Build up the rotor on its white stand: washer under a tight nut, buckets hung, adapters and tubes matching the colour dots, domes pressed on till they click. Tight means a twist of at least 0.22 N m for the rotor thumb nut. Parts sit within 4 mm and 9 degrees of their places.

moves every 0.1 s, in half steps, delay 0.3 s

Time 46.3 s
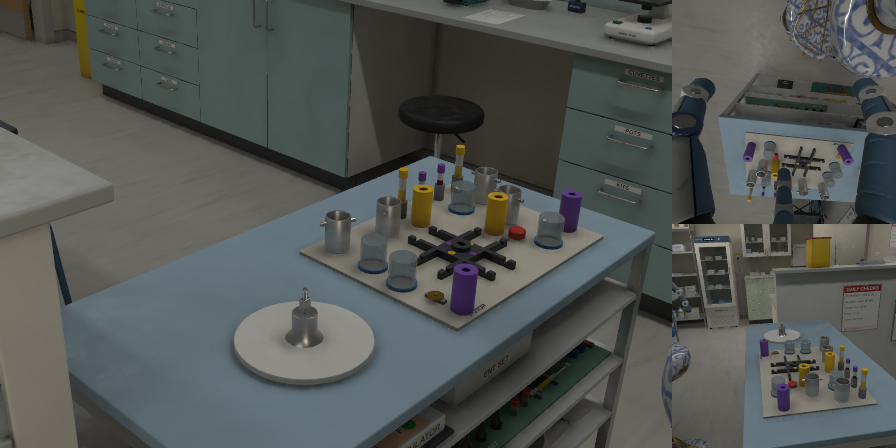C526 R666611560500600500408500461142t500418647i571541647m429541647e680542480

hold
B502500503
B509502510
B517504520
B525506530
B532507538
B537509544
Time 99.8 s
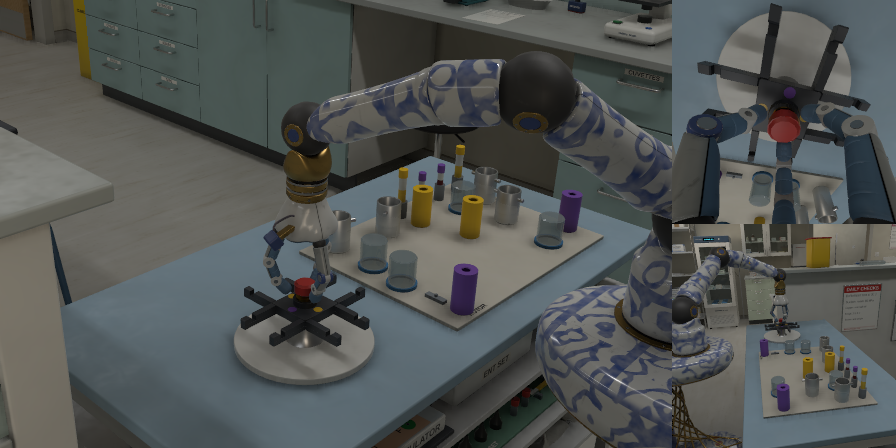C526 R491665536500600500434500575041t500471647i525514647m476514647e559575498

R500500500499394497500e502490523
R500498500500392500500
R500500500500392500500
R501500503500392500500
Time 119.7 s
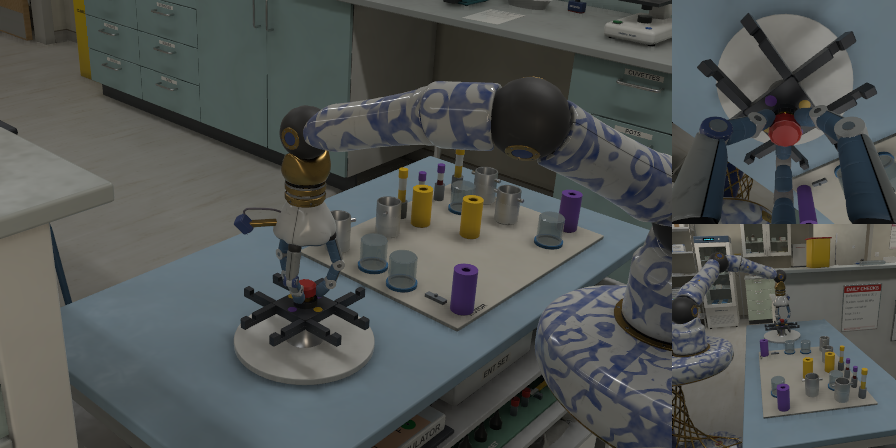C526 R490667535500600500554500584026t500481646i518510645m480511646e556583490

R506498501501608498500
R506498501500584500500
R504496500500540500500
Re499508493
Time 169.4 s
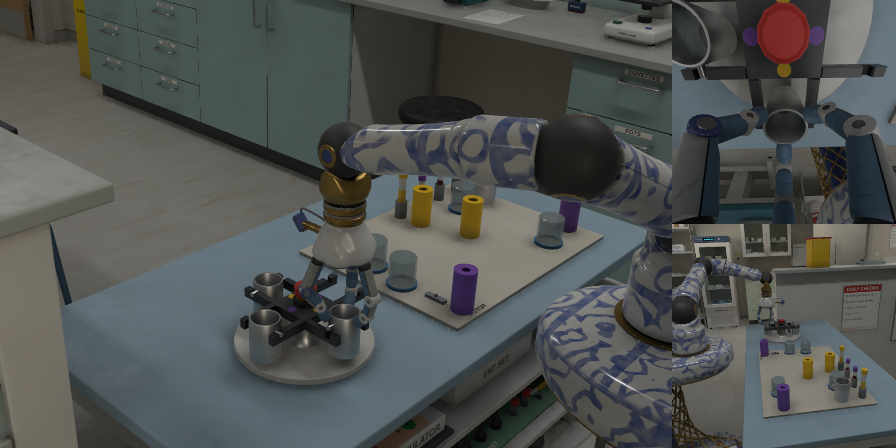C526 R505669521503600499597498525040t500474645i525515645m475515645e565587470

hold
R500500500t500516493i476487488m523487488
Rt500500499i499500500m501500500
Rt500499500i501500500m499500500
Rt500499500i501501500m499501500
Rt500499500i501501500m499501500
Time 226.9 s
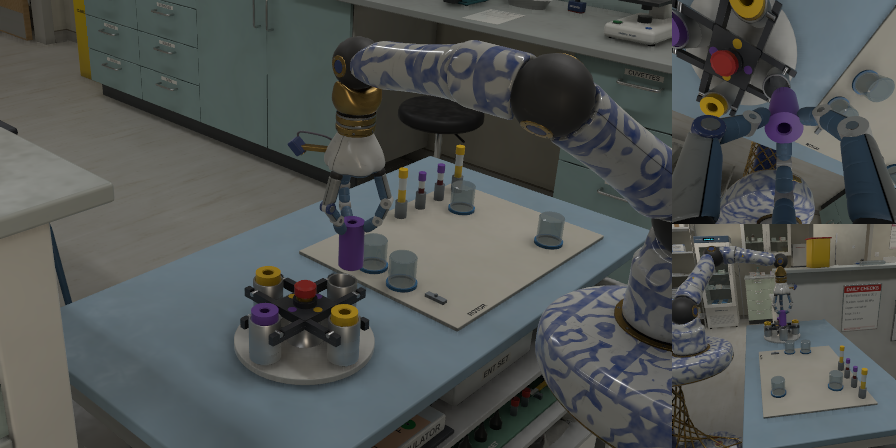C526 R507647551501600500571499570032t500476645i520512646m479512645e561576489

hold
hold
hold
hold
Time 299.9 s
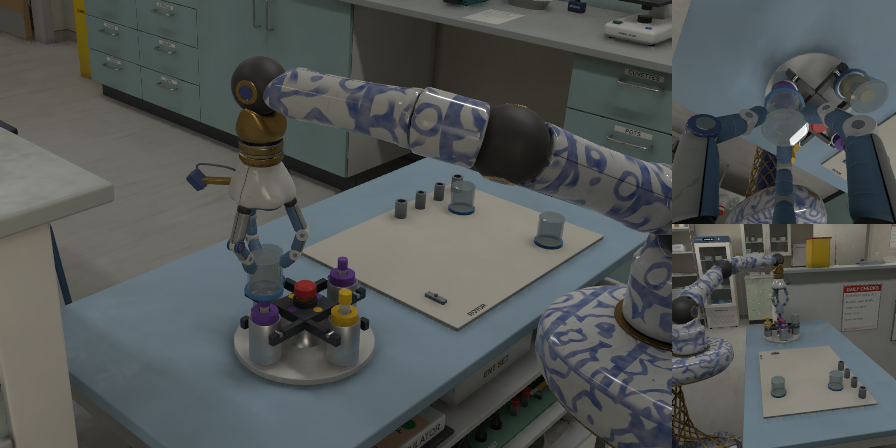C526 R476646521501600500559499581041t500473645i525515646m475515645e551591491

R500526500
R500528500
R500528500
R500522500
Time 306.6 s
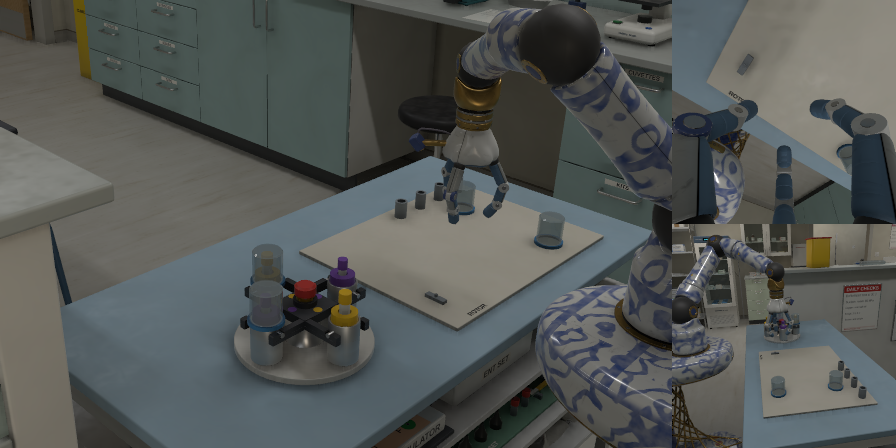C526 R563655588500600500558500581062t500461646i534519647m466520647e566564511

R581518563e505504578
R582520565500500500500e508510581
R582520565e512514583
R580520564e516516583
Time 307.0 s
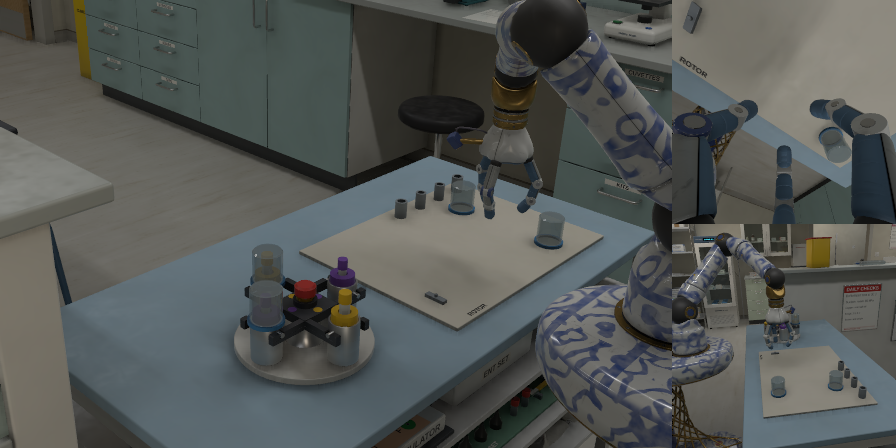C526 R581659601500600500558500581062t500461646i534519647m466520647e567564528

R577520561e520516580
R572522554e519518571
R560520546e518518560
R538514531e514514540
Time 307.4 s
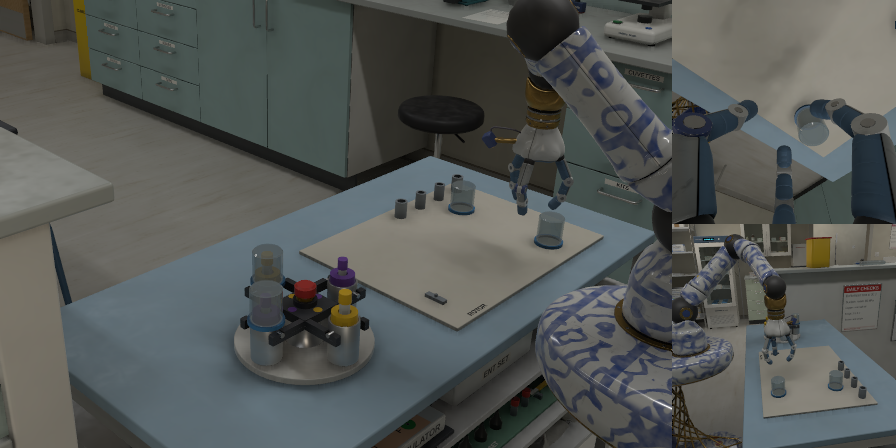C526 R599664615500600499558501581062t500461646i534519647m466520647e571567547

R523510517e508510521
R510506507
hold
hold
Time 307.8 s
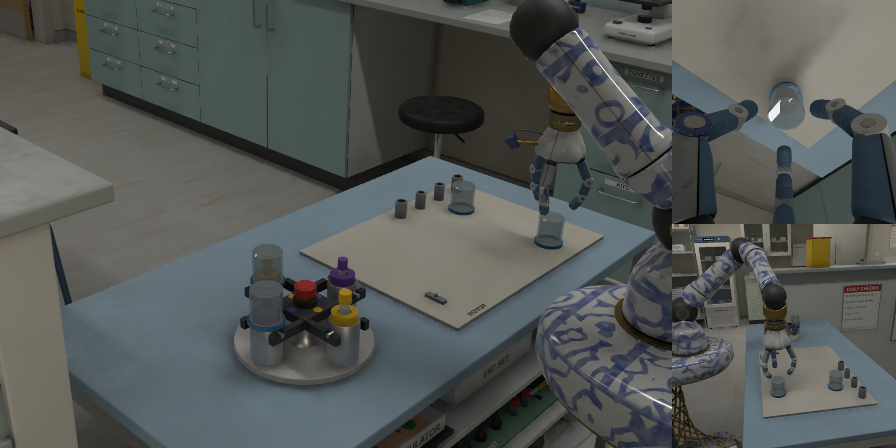C526 R609668622500600499558500581062t500461646i534519647m466520647e574571557

hold
hold
R501508498
R501518498
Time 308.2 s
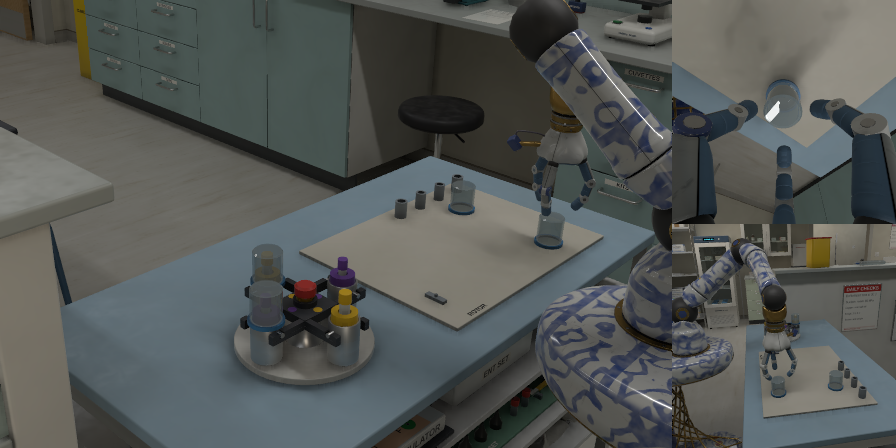C526 R609668623500600500558500581062t500461646i534519647m466520647e574571557

R501528498500502500500
R500532500
R500524500
R500514500
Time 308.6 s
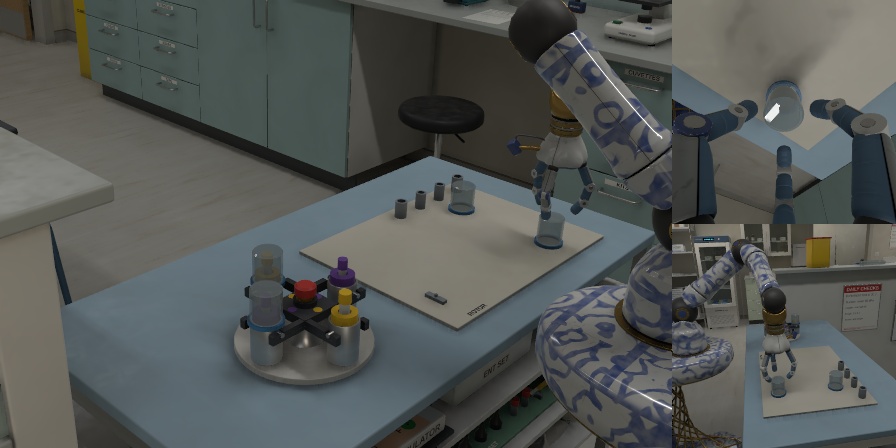C526 R609672622500600500559500581062t500461646i534519647m466520647e574572558

hold
hold
R500500500t500502500i497498500m502498500
Rt500508500i492495500m507496500
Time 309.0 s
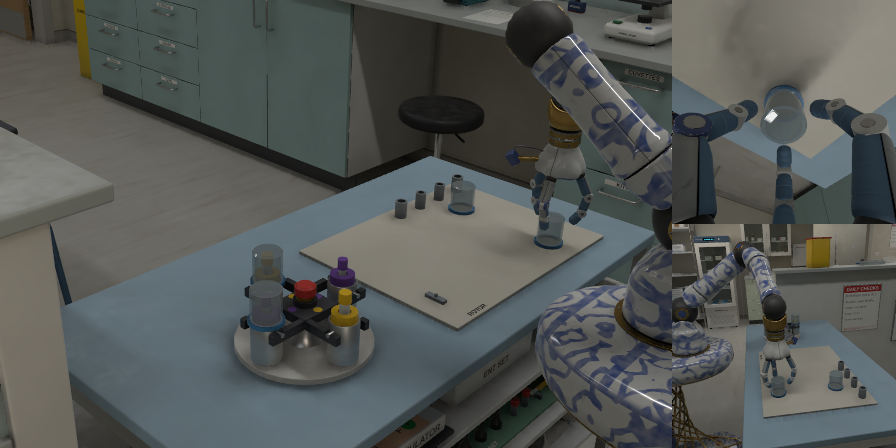C526 R609676622500600500559500581062t500461646i534519647m466520647e573574560

Rt500512500i489494500m510494500
Rt500506500i498499499m505497500
Rt500509497i487493495m513493496
Rt500521490i471483483m527484485
Rt500533482i459476470m540477471
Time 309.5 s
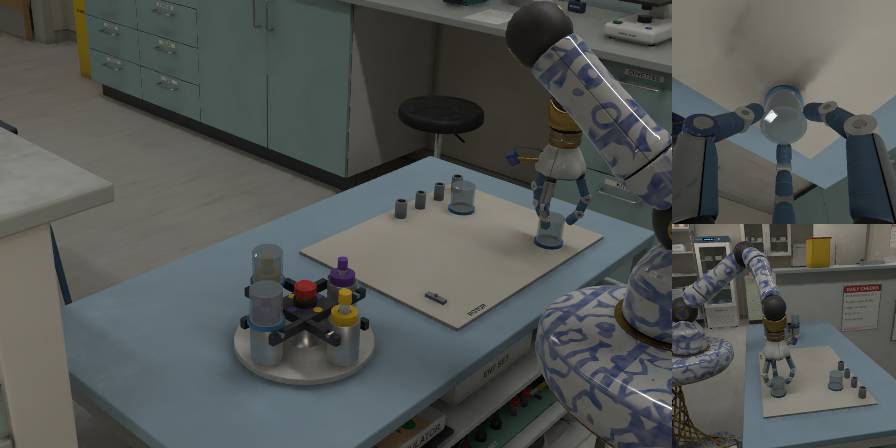C526 R609676622500600500559500581046t500470647i526515647m473516647e573574560

Rt500533481i459476468m540477469
Ri460476469m540478470
Rt500532482
hold
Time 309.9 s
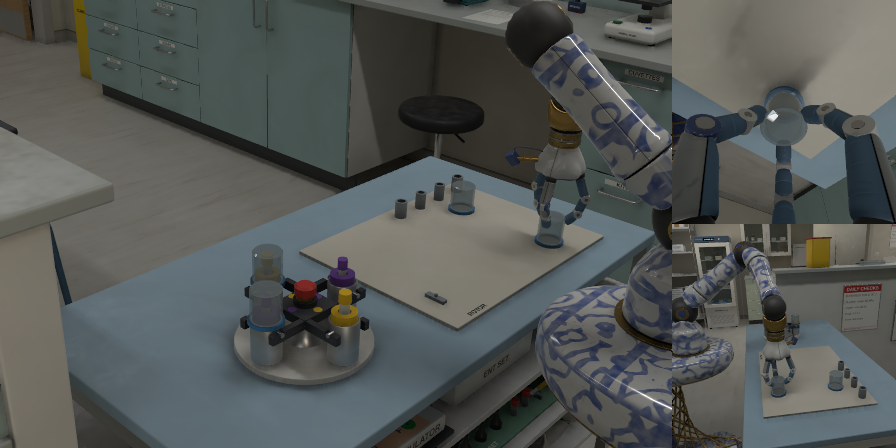C526 R609676622500600500559500581041t500472645i524514645m475514645e573574560

hold
R497486496
R490472493
R470462479500498500500
R447458462500496500500e482474436
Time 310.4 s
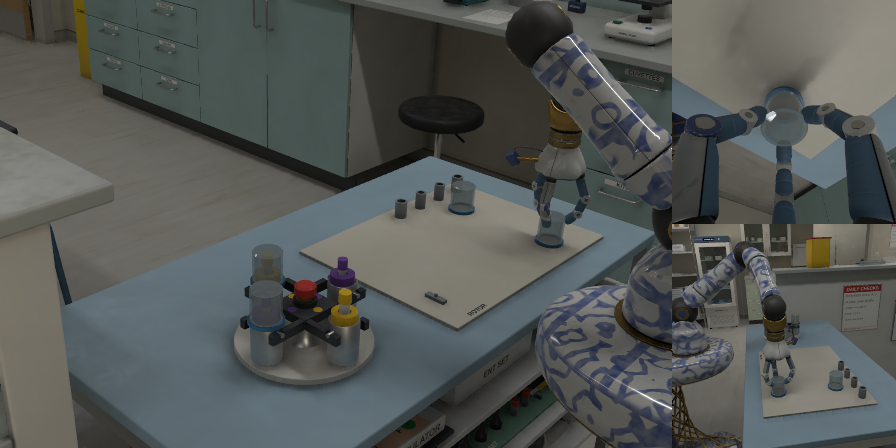C526 R609675622500600500559500581041t500473645i524515645m475515645e573573559

R430458447500496500500e478474421
R419460442e480474415
R416464440498496499500e485478415
R416468438498496499500e488484417
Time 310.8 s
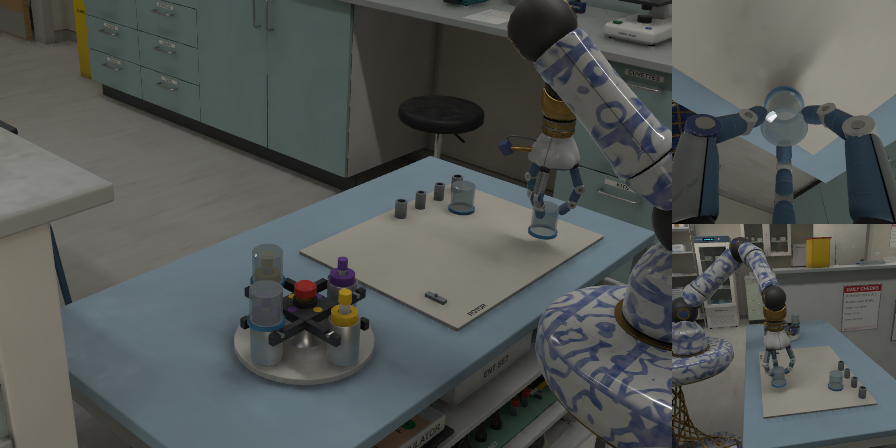C526 R600667616500600500557499582041t500473645i524515645m475515645e570567546

R414472439500496500500e492488419
R415474437498496499500e495492422
R413474437497496501500i461475470m540478470e497496428
R415474437499496502500e498500430
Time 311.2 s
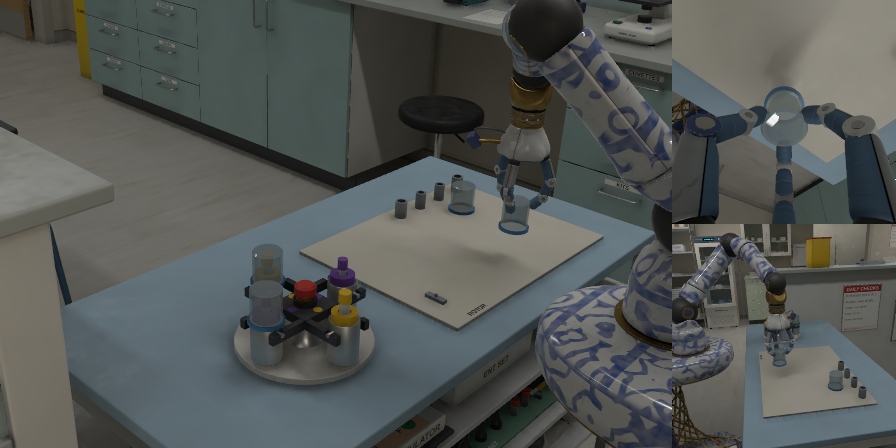C526 R582659603501600501555499583041t500473645i524515645m475515645e568563527

R413476437499496502500
R413478437498496499500
R414478439498494499500
R414480439e498512453
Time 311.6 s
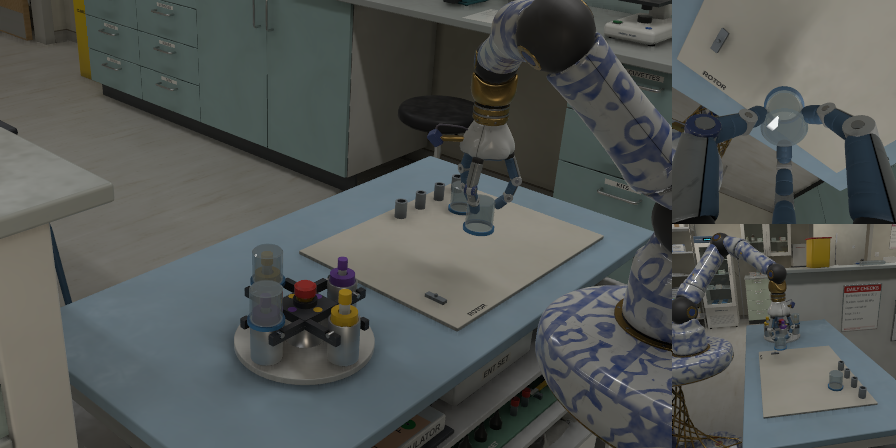C526 R562654590501600501553499585041t500473645i524514645m475515645e567563510

R413482437499496502500e495516455
R413482437499494502500e495516460
R413482437
R413484437497496501500
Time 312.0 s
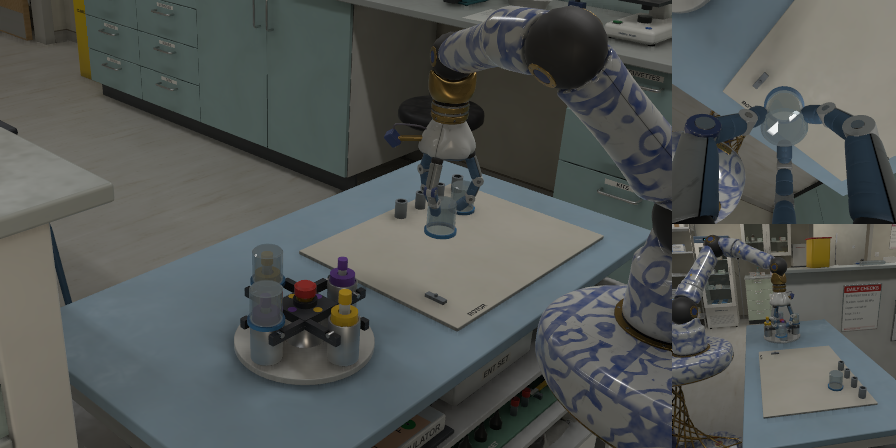C526 R543649576501600501550499587041t500473645i524514645m475515645e567566499

R413488437497496501500
R414490439499496502500e484524482
R422494445499496502500e483526485
R434498453499496502500e484522492
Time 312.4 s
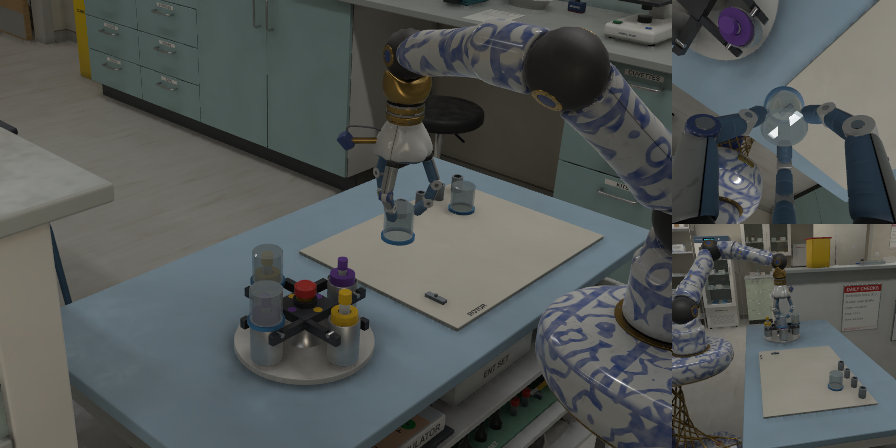C526 R523645562501600500547499588041t500472645i524514645m475515645e565569493

R455504470
R475510482
R490506493
hold
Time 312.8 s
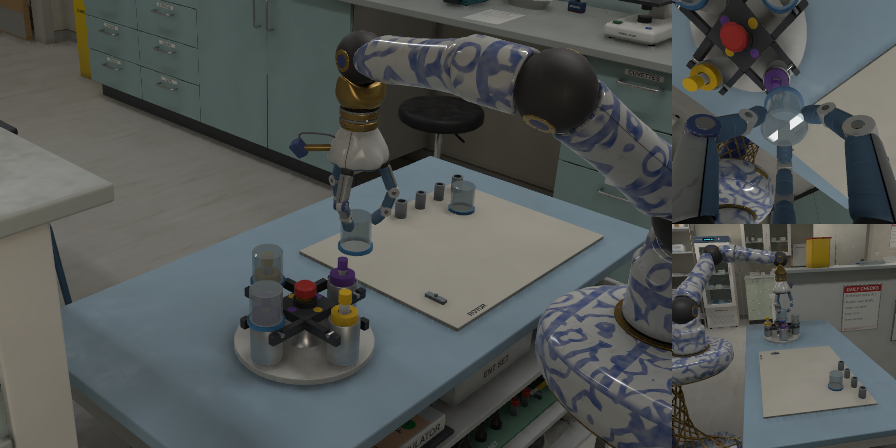C526 R507644551501600501544499590041t500472645i524514645m475515645e561575490

hold
hold
R501508503
R503516504498498499500
